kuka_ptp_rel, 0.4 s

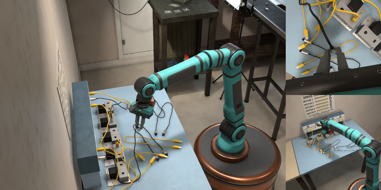R joints -12 6 89 2 74 145, 744 160 162, 20 8 -98, 72 -69 9, 16. Base. Camera 1071 1380 1283, -22 -77 -59, -95 31 -4

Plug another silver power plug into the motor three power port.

PTP_REL {A1 7.60, A2 0.06, A3 3.91, A4 12.89, A5 -18.99, A6 -0.60}
GRIP(0.0)
